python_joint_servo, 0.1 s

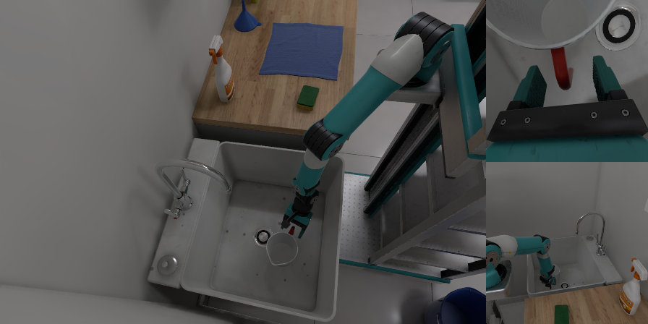R joints -49 109 69 -13 -29 -25, 491 281 108, 19 52 -84, 94 -34 0, 66. Torso joints 873. Camera 493 601 1300, 19 -43 -88, -97 -20 -11
arm.servo_j([-0.853, 1.910, 1.205, -0.230, -0.512, -0.431])
arm.gripper.move(0.066)
torso.move(0.873)

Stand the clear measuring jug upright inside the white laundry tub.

arm.servo_j([-0.849, 1.883, 1.259, -0.235, -0.536, -0.442])
